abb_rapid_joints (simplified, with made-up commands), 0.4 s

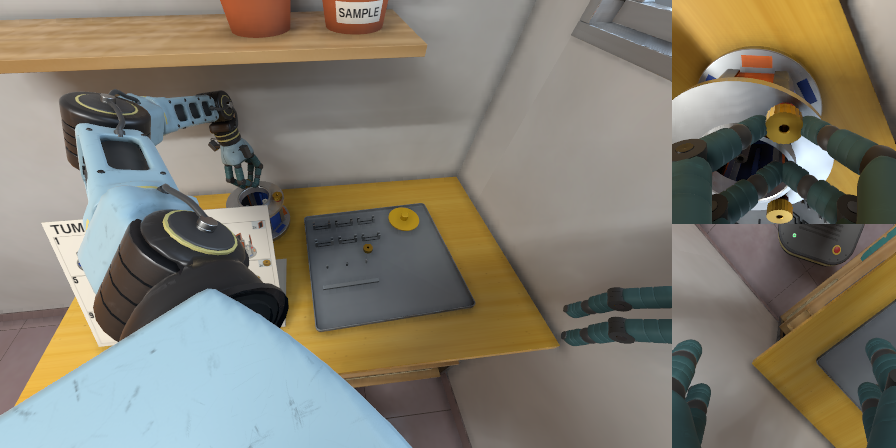R joints -46 147 64 110 -55 80 138, 402 -98 1161, 0 0 -100, -29 96 0, 112, tips 19 -66 131, 19 66 131, -19 66 131, -19 -66 131. L joints 44 96 -71 59 -61 73 -21, 299 677 946, 7 -17 -98, 93 38 0, 19, tips 19 17 130, 19 -17 130, -19 -6 127, -19 4 127. Torso joints 770. Base. Head 49 50. Camera 103 62 1466, 42 49 -77, 76 -65 0
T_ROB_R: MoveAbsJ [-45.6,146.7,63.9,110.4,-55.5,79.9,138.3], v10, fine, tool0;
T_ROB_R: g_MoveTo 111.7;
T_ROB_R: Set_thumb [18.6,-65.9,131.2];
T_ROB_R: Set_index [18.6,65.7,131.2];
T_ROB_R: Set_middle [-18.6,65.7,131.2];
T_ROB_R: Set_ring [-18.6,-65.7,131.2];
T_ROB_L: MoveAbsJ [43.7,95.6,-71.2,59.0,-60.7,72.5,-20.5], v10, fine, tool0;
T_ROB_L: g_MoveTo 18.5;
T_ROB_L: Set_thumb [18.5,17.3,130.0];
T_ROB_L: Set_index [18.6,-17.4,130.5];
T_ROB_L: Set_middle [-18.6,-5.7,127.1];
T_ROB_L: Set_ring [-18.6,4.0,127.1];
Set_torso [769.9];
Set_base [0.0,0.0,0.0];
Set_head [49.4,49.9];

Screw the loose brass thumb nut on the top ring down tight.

T_ROB_R: MoveAbsJ [-45.6,146.6,63.9,110.5,-55.5,79.9,138.3], v10, fine, tool0;
T_ROB_L: MoveAbsJ [43.9,94.1,-69.9,57.1,-63.6,76.4,-36.5], v20, fine, tool0;
T_ROB_L: g_MoveTo 3.4;
T_ROB_L: Set_thumb [18.6,-8.4,116.8];
T_ROB_L: Set_index [18.6,21.6,105.8];
T_ROB_L: Set_middle [-18.6,21.9,106.5];
T_ROB_L: Set_ring [-18.6,-23.4,106.4];
Set_head [49.3,49.9];
